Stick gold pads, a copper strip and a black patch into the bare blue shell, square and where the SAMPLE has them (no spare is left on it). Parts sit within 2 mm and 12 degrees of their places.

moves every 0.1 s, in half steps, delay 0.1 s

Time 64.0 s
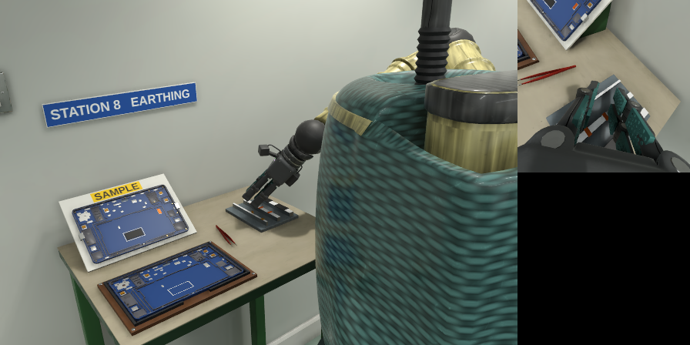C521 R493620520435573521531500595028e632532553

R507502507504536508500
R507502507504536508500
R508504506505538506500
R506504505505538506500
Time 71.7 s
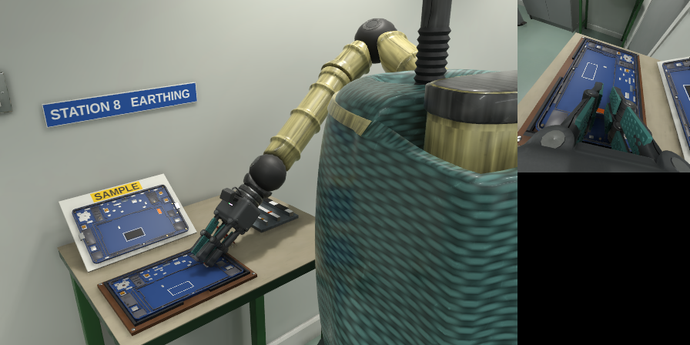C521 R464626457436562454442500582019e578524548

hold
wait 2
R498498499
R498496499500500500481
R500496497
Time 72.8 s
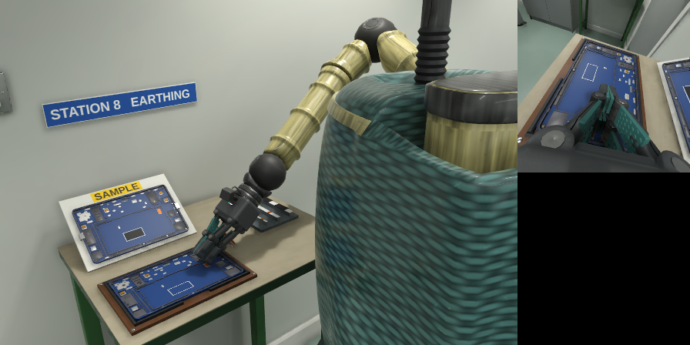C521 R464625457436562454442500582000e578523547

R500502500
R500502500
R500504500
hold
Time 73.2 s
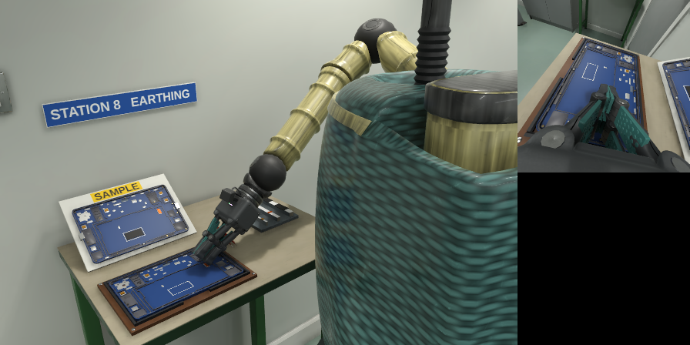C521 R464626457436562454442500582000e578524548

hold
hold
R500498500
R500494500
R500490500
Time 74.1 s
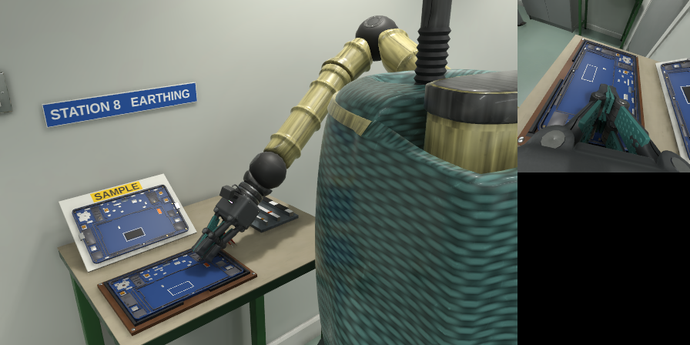C521 R464624457435562455443500582004e579523547

R509490519500524500500
R514486528500530500500
R521486540500534500500
R525486550500536500500
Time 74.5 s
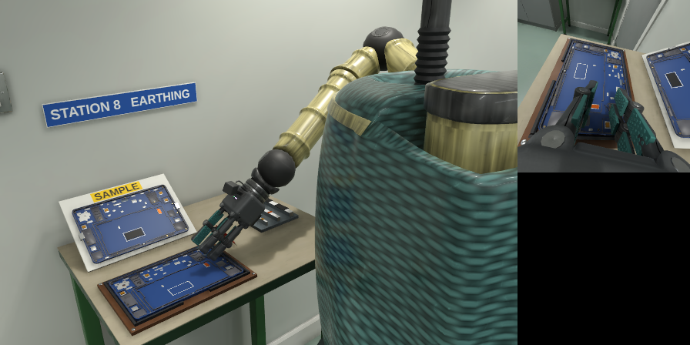C521 R466622462429562467459500591032e586531552

R531488560500536500500
R535490567500536500500
R536490576502538501500
R540492581502538501500
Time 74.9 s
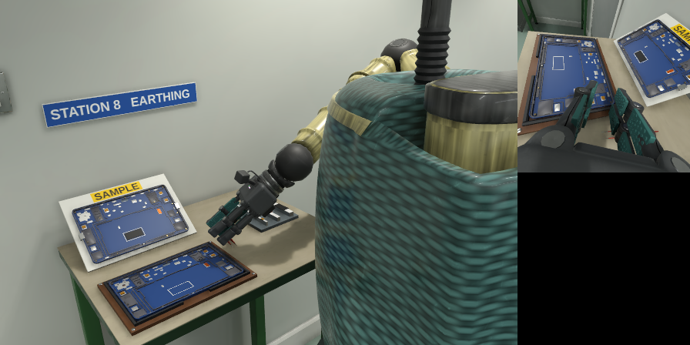C521 R473619475423562488485501599032e601539556

R542496585500538500500
R545496587500538500500
R544496589500538500500
R544498589500536500500
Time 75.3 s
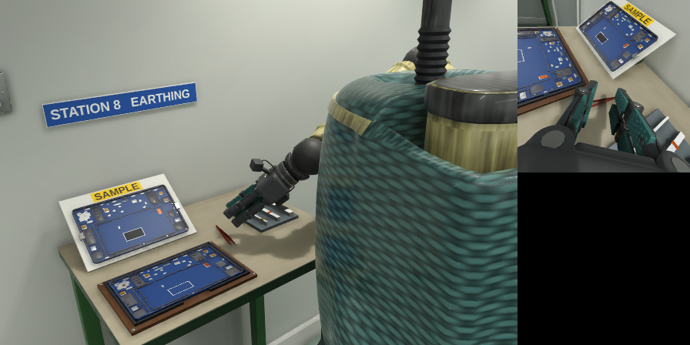C521 R483618493422562511514500599032e617544558

R543500588500536500500
R542502585503538500500
R540504578503538500500
R535506570502538501500
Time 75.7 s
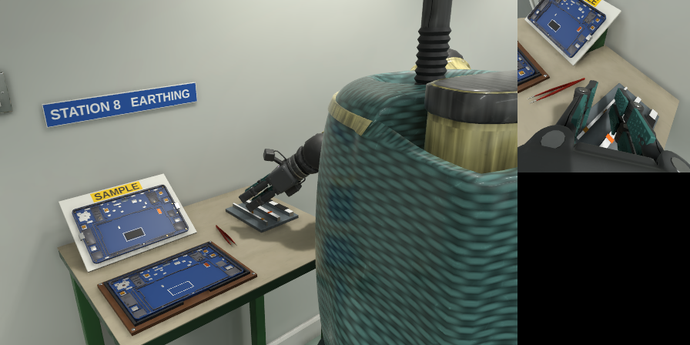C521 R493618513428561532541501591032e630546557

R533506564500538500500
R527508554500538500500
R520508544503536500500
R514508532503532500500
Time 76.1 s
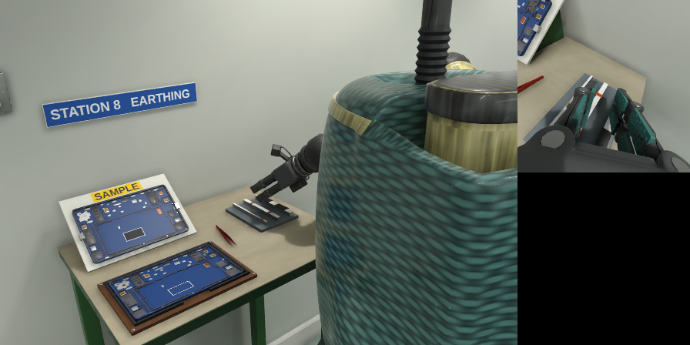C521 R501619528441561553567501574032e633550557

R509508521500528500500
R505506514500522500500
R501504508501514498500
hold
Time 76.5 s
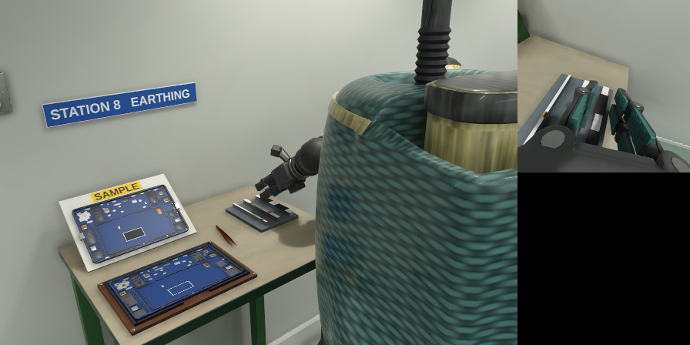C521 R503621533451561563579501561032e629552558

R498500499500502500500
hold
hold
hold
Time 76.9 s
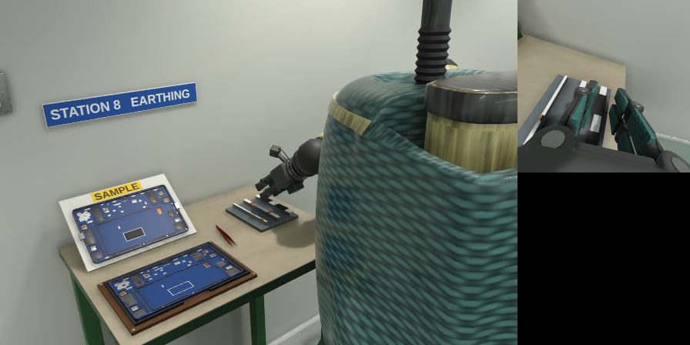C521 R503621533453561564581500559032e627552558

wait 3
R500510500500500500496
R500518500
R500516500
R500510500
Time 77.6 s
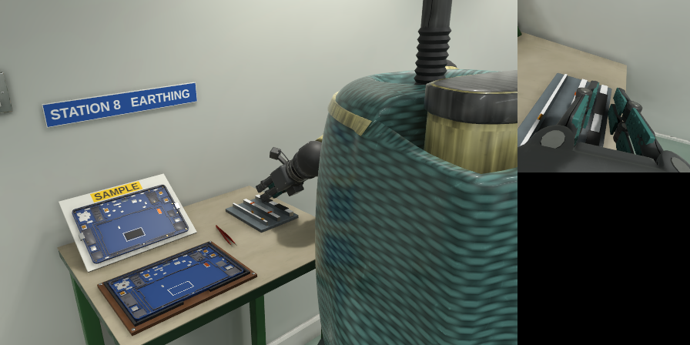C521 R503623533453561564581500559028e626553558

hold
R498502499
R498500499500500500488
R500500500
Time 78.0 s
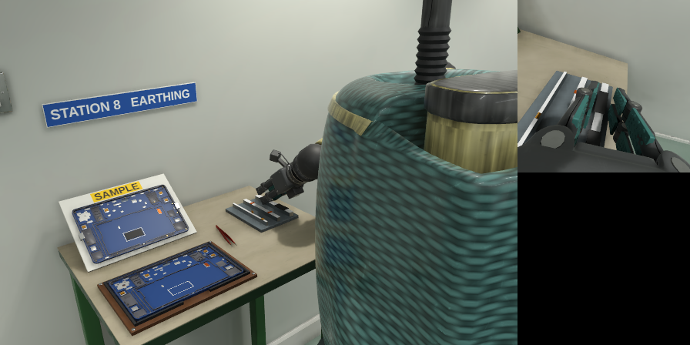C521 R503624533453561564581500559028e626554559

hold
hold
hold
R501500498500500500495
hold
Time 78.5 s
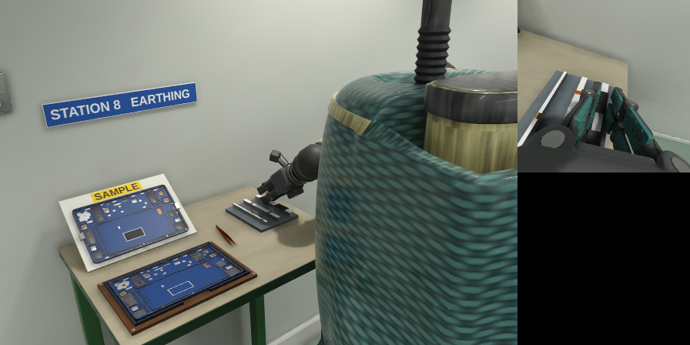C521 R503624533453561564581500559020e626554559

hold
R499498502494500495500
R498498503487500491500
R498498503487500491500
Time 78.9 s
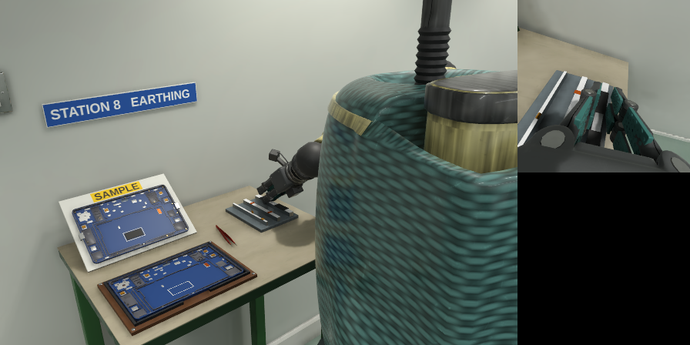C521 R503624533455564562581500559020e626553558

R498496503490500493500
hold
hold
hold
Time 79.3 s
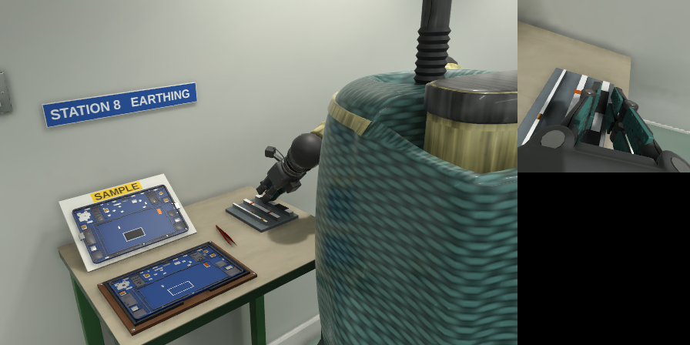C521 R503624534458570558581501559020e627550558

hold
hold
hold
hold
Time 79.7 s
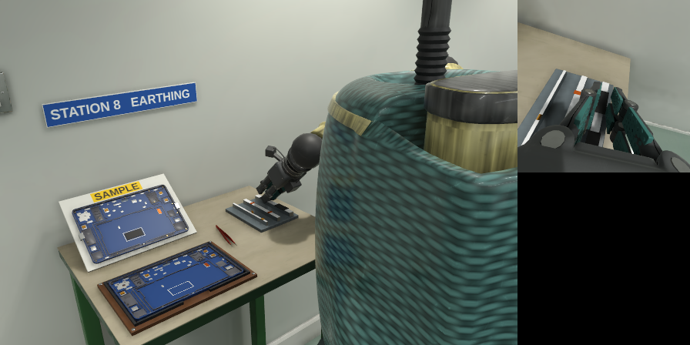C521 R503624534458570558581501559020e627550558

hold
hold
hold
R500494497503500502500
R501490496508500506500
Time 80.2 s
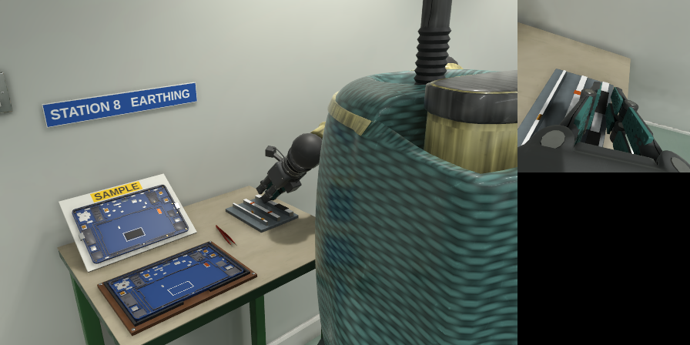C521 R503624534457569558581501559020e627550558

R501492496506498505500
R500494497503496502500
R496494492502490501500
R493492485500484500500
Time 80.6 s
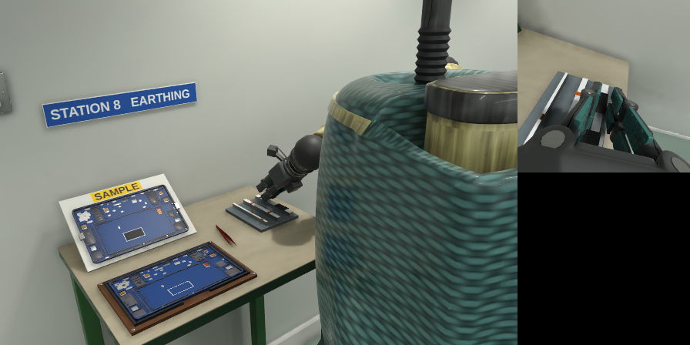C521 R503622533455566560580501560020e627550558

R488490476500476500500
R482490467500470500500
R477490454500466500500
R471488442502464501500
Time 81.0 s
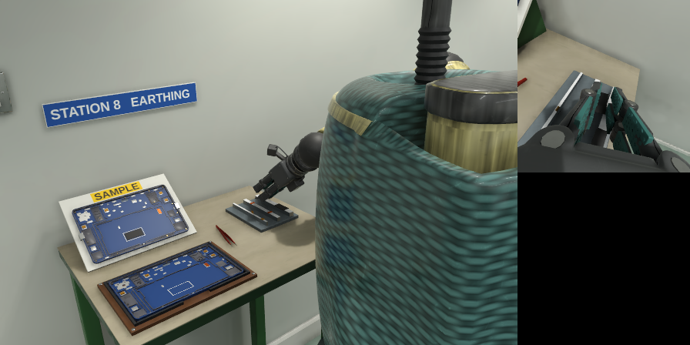C521 R500620528445566552569500573020e630548557

R465490430502464501500
R460492422499464502500
R456494414499466502500
R455496408499466502500
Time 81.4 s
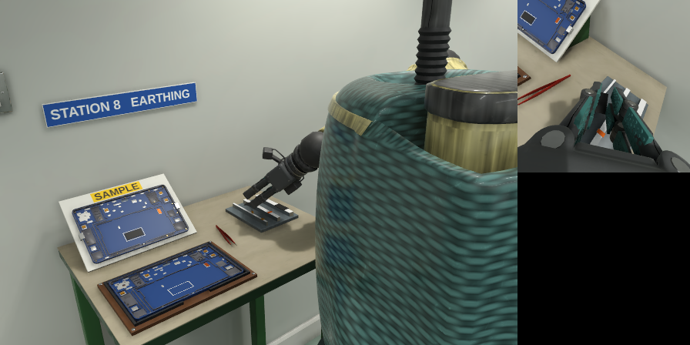C521 R491618511432565534544500590020e623545558

R453498404500466500500
R453500404500468500500
R454500407500468503500
R454500407499468504500
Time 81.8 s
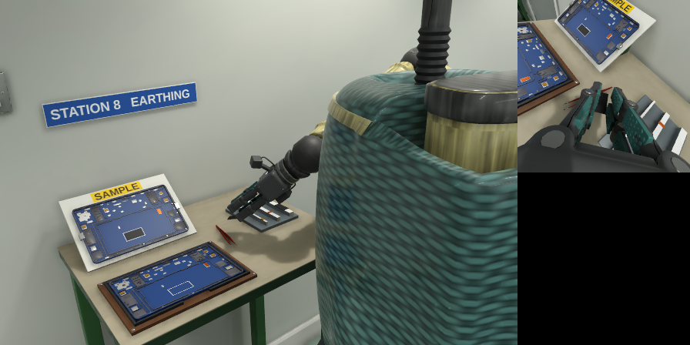C521 R483618493426565518524500597020e611544558

R455502405499468502500
R455504405499468502500
R454506407500468503500
R456506411500468503500
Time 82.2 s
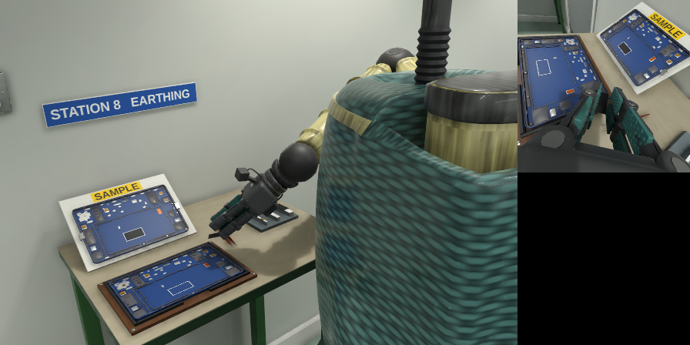C521 R472618472423564500500500600020e593544557

R458506415498466503500
R460506419498464503500
R466508428498464503500
R470510439499464502500
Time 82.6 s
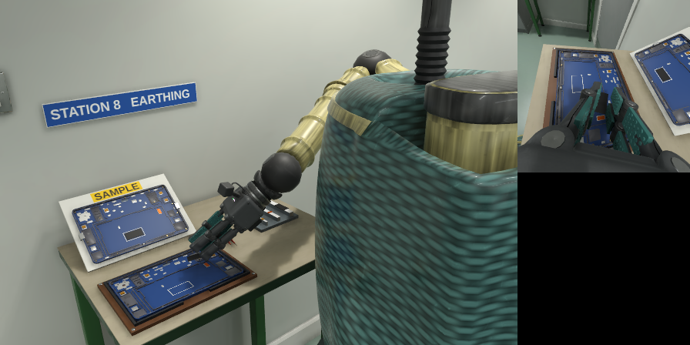C521 R463619453424562480475500597020e577544553

R475510452499466502500
R480510463498468503500
R488508476499474502500
R493506485499480502500
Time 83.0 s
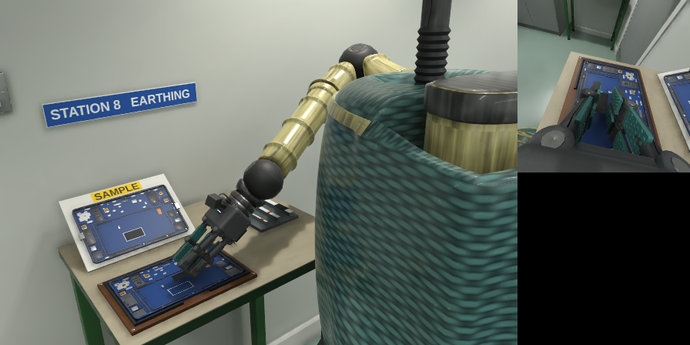C521 R457622441431560460451500587020e567539549

R495504494500488500500
R498504499500494500500
hold
R500498500
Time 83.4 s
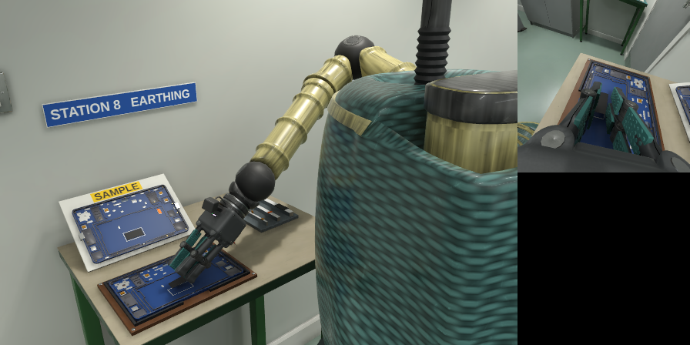C521 R456623439435560453442500581020e564534547

hold
hold
hold
hold
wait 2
